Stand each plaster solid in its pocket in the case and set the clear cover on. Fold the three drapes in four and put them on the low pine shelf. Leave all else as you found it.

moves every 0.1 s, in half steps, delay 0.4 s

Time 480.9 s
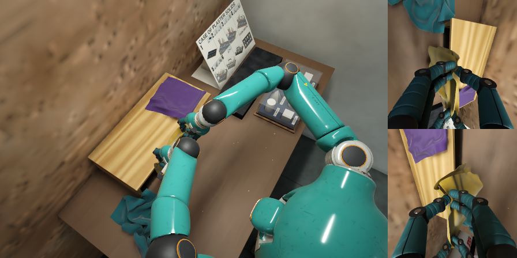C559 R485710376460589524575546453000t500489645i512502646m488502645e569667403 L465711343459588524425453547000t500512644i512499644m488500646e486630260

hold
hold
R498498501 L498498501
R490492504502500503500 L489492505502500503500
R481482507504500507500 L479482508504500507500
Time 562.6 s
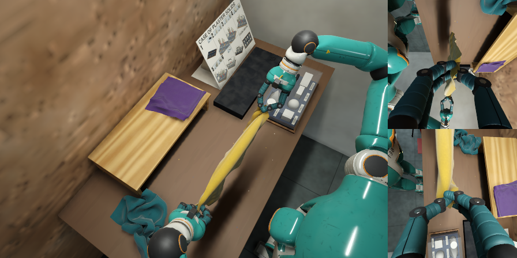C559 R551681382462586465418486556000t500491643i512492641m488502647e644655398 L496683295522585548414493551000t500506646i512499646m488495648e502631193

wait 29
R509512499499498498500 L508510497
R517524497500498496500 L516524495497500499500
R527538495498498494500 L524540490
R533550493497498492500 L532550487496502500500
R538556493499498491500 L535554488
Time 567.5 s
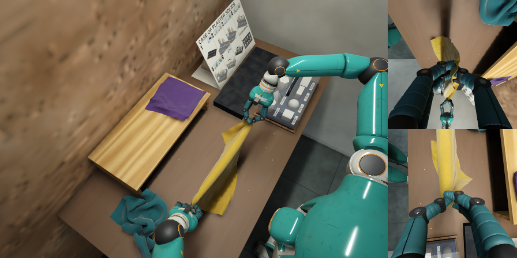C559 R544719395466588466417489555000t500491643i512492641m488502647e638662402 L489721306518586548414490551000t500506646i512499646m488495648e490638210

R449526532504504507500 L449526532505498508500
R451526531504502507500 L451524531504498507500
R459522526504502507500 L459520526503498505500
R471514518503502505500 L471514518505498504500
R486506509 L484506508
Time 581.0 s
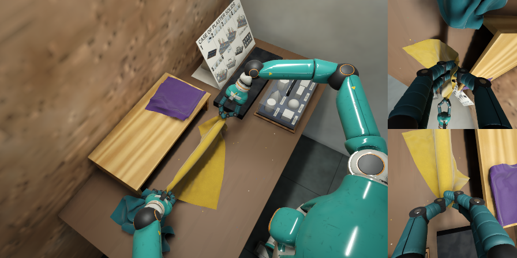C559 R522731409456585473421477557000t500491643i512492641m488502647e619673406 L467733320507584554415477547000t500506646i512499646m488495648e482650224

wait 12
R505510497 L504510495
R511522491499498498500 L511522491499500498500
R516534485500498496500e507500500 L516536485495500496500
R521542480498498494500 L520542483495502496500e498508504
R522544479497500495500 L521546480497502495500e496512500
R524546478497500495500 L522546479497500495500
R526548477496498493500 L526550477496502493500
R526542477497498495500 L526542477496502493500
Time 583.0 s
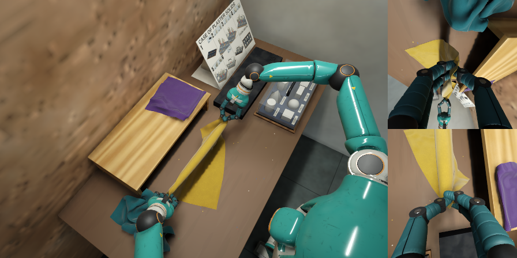C559 R524736407458586472420479556000t500491643i512492641m488502647e620673406 L469737318508584553414479547000t500506646i512499646m488495648e482651223

R527542476497498495500 L527542476496502493500
R527540476496498493500 L527542476497502495500
R530540476496498493500 L529542475497502495500
R531540474496498493500 L531538474496502493500
R535536473497498495500 L532536473496502493500
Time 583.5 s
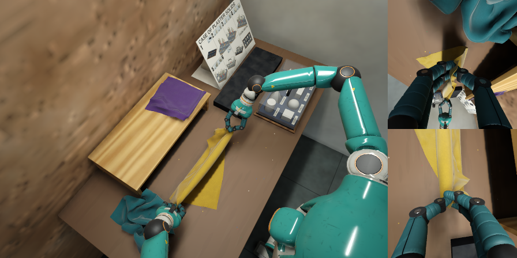C559 R531748401463587469418485556000t500491643i512492641m488502647e623676406 L475750312514586550414486549000t500506646i512499646m488495648e481656223

R533532474497498495500 L532534475497502495500
R528526480497498495500 L527526479498502497500
R519520486 L521520484498500497500
R511510491 L511510491
R504502495499500498500
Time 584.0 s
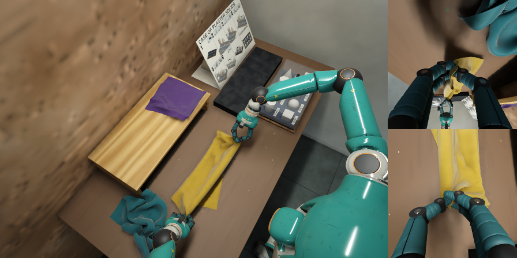C559 R538759394468588465417491555000t500491643i512492641m488502647e626679406 L483760305519586547414492551000t500506646i512499646m488495648e479660222

R500500500
R498500501
hold
hold
hold
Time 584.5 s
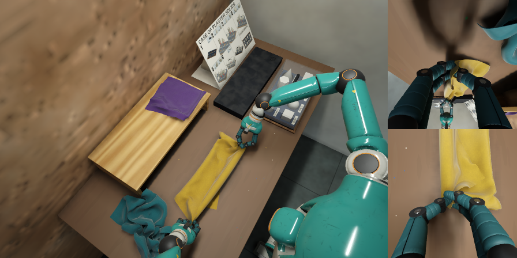C559 R544764390471588464416495554000t500491643i512492641m488502647e628680406 L489765301522586545414495551000t500506646i512499646m488495648e479661222

hold
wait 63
R497486499 L497486499
R494468499 L494468499
R490448499e501474497 L492450498500502500500
R487438499e501470497 L489438497499502498500
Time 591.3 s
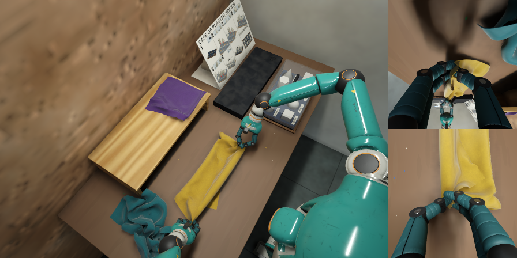C559 R544764390471588463416495554000t500491643i512492641m488502647e628680406 L489765301522587545414495551000t500506646i512499646m488496648e479661222

R487432499499498498500e501472497 L487432499
R489436497 L486434497
R486430500 L486430497499502498500
R488432496 L488430496
R492432495499500498500 L492430495
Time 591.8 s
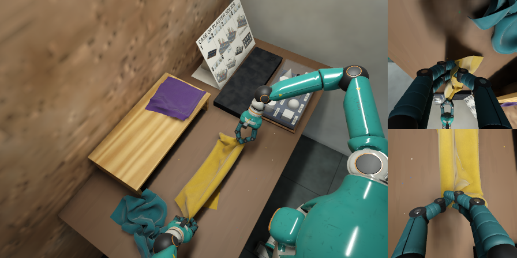C559 R542752390471588463416495554000t500491643i512492641m488502647e628675406 L486753301523587545415495552000t500506646i512499646m488496648e481656217

R496432493 L496432493499500498500
R504432488499500498500 L504434488
R513434483498498497500 L513434483498502497500e522468474
R516436480498498497500 L519436478e522472472
R519438478498498497500 L521438477498502497500e521478470
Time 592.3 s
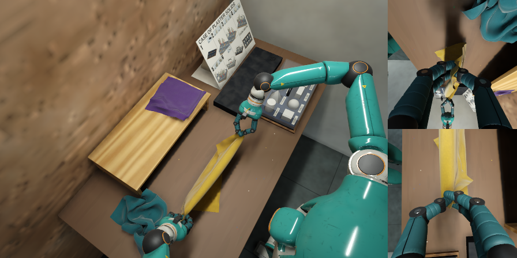C559 R539733389472588462416496554000t500491643i512492641m488502647e628669405 L483734299524587544415496552000t500506646i512499646m488496648e485648210

R522438479498498497500 L521438477497502495500
R522438479497500495500 L521438477
R523440476 L523438476498502497500
R526444474498498497500 L526442474497502495500
R536454470497498495500 L536454470497502495500
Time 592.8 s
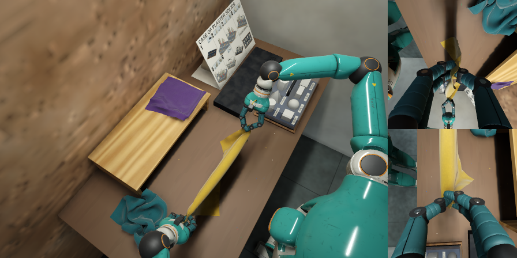C559 R543714383474588461415499553000t500491643i512492641m488502647e631663404 L487716294526587542415500553000t500506646i512499646m488496648e491641202

R545466467497498495500 L545466467497502495500
R552478463497498495500 L554480461497502495500
R556488462497498495500 L557490459497502495500
R558494461497498495500 L555494460497502495500e521510458
R555502463496498493500 L554500461497502495500e523506462
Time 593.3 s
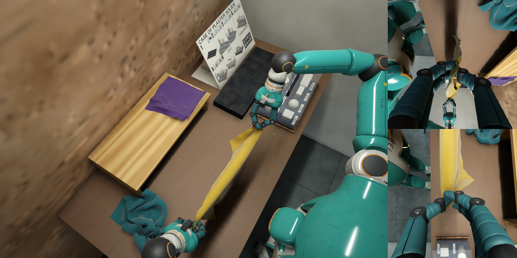C559 R551700376478588458415504552000t500491643i512492641m488502647e636659401 L495701287530587540416504554000t500506646i512499646m488496648e497638193

R543524471 L543524471e512514474
R528544485 L526546486498500497500e499516487
R510556501497502499500 L502556503499502498500e487506513
R493554516498504501500 L482554521500504500500
R487542525501506502500 L469544536501506502500
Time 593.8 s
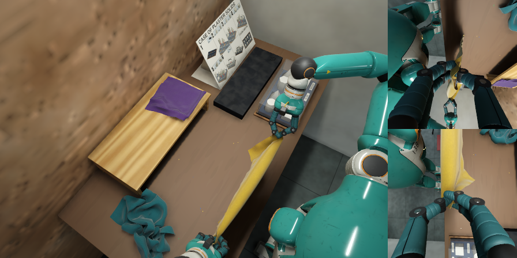C559 R566698365483588456414509551000t500491643i512492641m488502647e648656397 L511700276534586538417508555000t500506646i512499646m488496648e503640181

R482532528504508502500 L460532546502506503500
R480528529503508505500 L457526548503506505500
R480528532503508505500 L457526548503506505500
R480526532502510503500 L457526548502506503500
R480526532502510503500 L457526548502506503500
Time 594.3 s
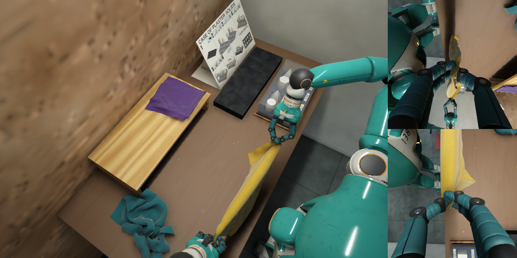C559 R566711368481588456416508554000t500491643i512492641m488502647e652657396 L508713281535586536419509558000t500506646i512499646m488496648e498641186

R481528531505510504500 L457528548503506505500
R482528528505510504500 L459528547505506504500
R484528527503510505500 L459528547505506504500e479518553
R484528527503510505500 L459528547503508505500e482518554
R484530527503510505500 L460530549503508505500e482524554
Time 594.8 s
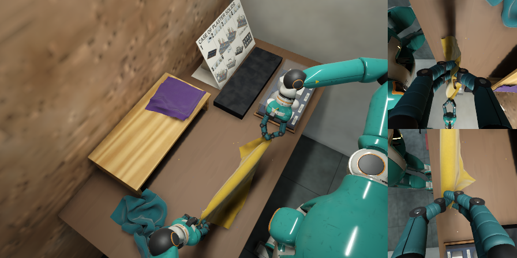C559 R561719377474588460421504561000t500491643i512492641m488502647e650659397 L496721294535587536423505563000t500506646i512499646m488496648e490642203

R483532525505510504500 L460532549505506504500e483528551
R483530525505510504500 L459530547505506504500
R483528525503510505500e490502504 L460528546503506505500
R487522520502508503500 L470522538503506505500
R492516514504506502500 L478516526
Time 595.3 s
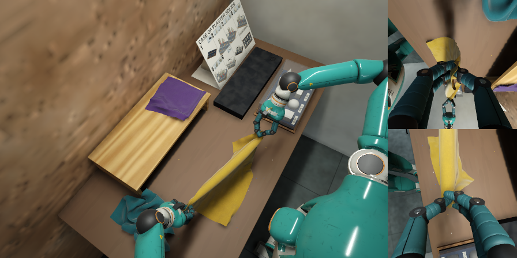C559 R556727384467588466427499568000t500491643i512492641m488502647e648661399 L485729308534587536428500569000t500506646i512499646m488496648e484648218

R497510507 L489512512501502502500
R499502503
hold
R500500500
hold
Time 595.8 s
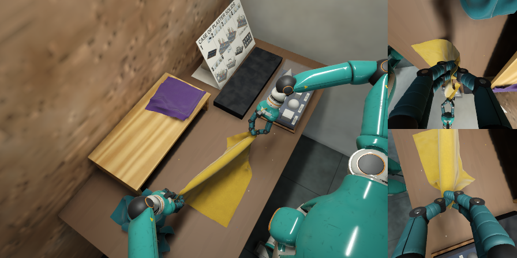C559 R552734390462588472433495574000t500491643i512492641m488502647e646662400 L476736318534587537431496572000t500506646i512499646m488496648e481656230

hold
hold
hold
hold
hold
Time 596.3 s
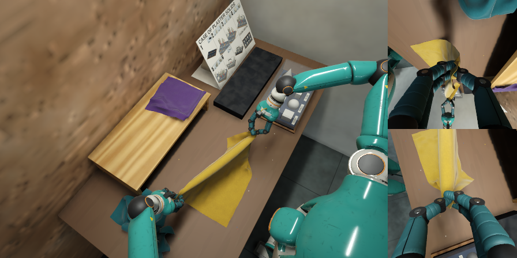C559 R552734390462588472433494574000t500491643i512492641m488502647e646662400 L476736318533587537431495573000t500506646i512499646m488495648e481656231

hold
hold
hold
hold
hold
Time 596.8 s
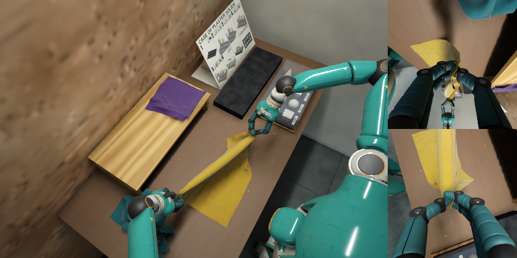C559 R552734390462588472433494574000t500491643i512492641m488502647e646662400 L476736318533587537431495573000t500506646i512499646m488496648e481656231

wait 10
R495506508500502500500 L492504510503500501500
R488512515501502502500 L484512520
R482520523502504503500 L476520529504500502500
R478524528502506503500 L469524536505502504500
R475528532504506502500 L466526540505502504500
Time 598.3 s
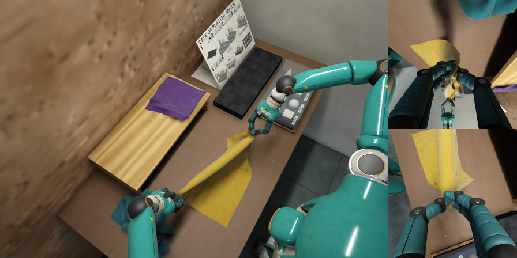C559 R552734390462588472433494574000t500491643i512492641m488502647e646662400 L476736318533587537431495573000t500506646i512499646m488496648e481656231

R475528532505504504500 L467528542505500504500
R477526531505504504500 L469528541505500504500
R477528531504506502500 L469526541505502504500
R480534529502506503500 L468530539
R483540525502506503500 L471536537502502503500
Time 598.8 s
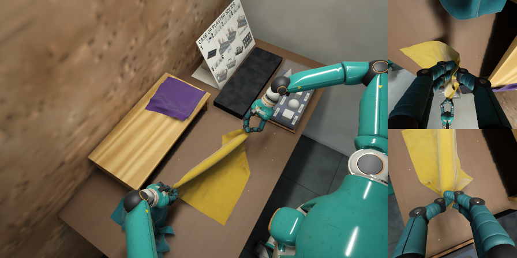C559 R547739397459588475436491576000t500491643i512492641m488502647e641666402 L469741326532586540432491573000t500506646i512499646m488495648e480664239

R490548518501506502500 L478540533502504503500
R497554511500506500500e484516505 L484542524501506502500
R504556500 L496540509499504498500
R507554493499500498500 L505534497496502498500
R509544492496500498500 L507524493
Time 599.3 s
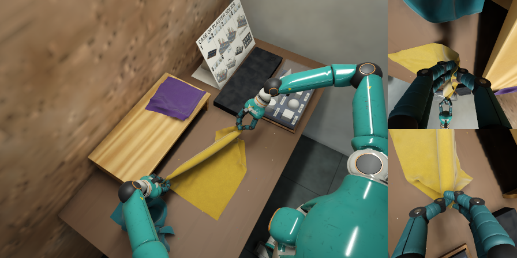C559 R541748405456587480440488579000t500491643i512492641m488502647e635671404 L461749337530586542434487574000t500506646i512499646m488495648e482676253

R508530495496500498500 L506518494497500499500
R504516495 L502510496
hold
hold
hold
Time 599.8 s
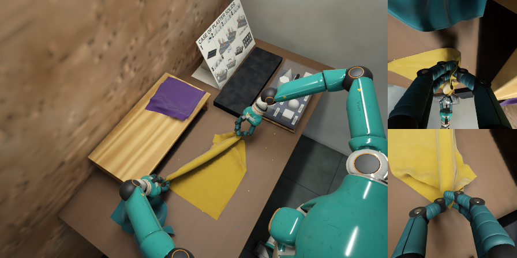C559 R542763405456587480441489580000t500491643i512492641m488502647e632676406 L460759340532586540437489576000t500506646i512499646m488495648e484685259

hold
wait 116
R505500497501500497500 L504500495
R513502494501498494500 L511500491499498498500
R517502489503498493500 L516498485499496498500
R522502486504498491500 L522498482498496497500
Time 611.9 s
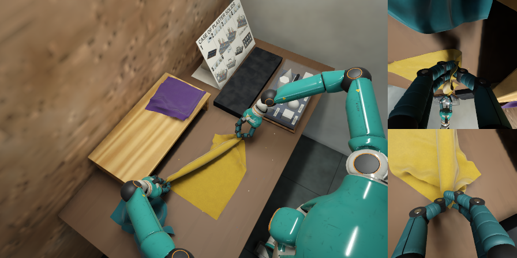C559 R543765404457588479441490580000t500491643i512492641m488502647e632677406 L461760339533586539436489576000t500506646i512499646m488496648e484686260

R524502485503500489500 L522498479498496497500
R522502486503500489500 L522500479496496498500
R520502490502498492500 L518500484497496499500
R515502493501498494500 L512500490499498498500
R507502496 L506500494
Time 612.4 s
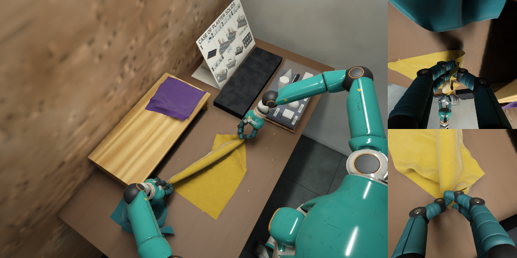C559 R546765402461590480440492580000t500491643i512492641m488502647e633676405 L464760336533586539434491575000t500506646i512499646m488496648e482682254

hold
hold
hold
hold
Rt500516491i500496497m500483490
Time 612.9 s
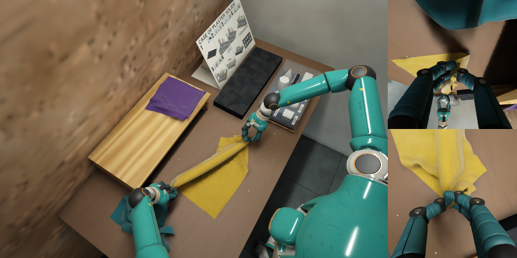C559 R551766400467593481439495579000t500491643i512492641m488502647e634674405 L468760333533586538432493573000t500506646i512499646m488496648e480679249

Rt500502497i500512502m500500496
Rt500486501i500528505m500517499
Rt500479502i500533505m500523500
Rt500477503m500525501
Rt500489502i500514501m500515501
Rm500506500
Rt500501500
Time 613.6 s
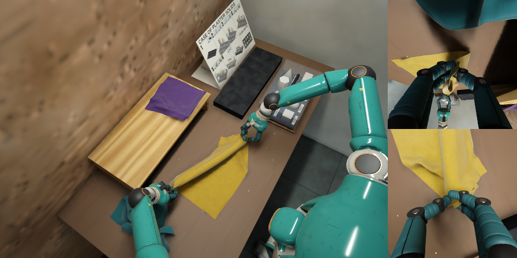C559 R551766400467593481439495579006t500486643i512507644m488509645e634674405 L468760333533586538432493573000t500506646i512499646m488496648e480679249

Ri500501500
hold
hold
hold
hold
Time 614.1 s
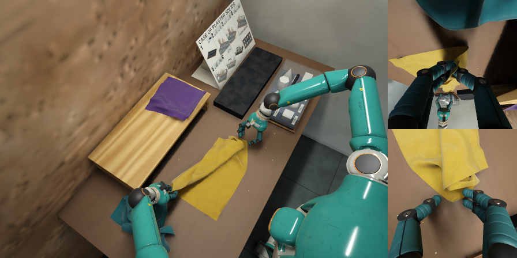C559 R551766400468593481439495579040t500470646i512527646m488528646e634674405 L468760332533586538432493573000t500506646i512499646m488496648e480679249

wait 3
R504490502503500498500
R507474507506500494500
R506464510505506490500
R503464508502518485500
R499472506499526484500
R494480502498530485500
R491484501496532486500
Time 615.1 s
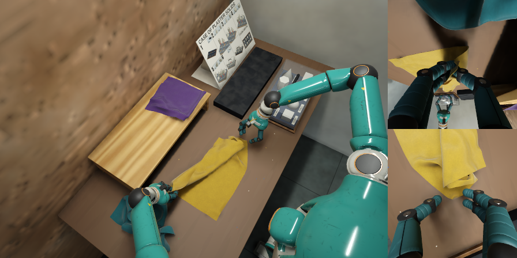C559 R552762401470594484440495579040t500471645i512527646m488528646e634673405 L468760333533586538432493573000t500506646i512499646m488496648e480679249

R490484499496534486500e475490502
R490484499496534486500
R488486500496532486500
R488490500496532486500
R487490499497534488500
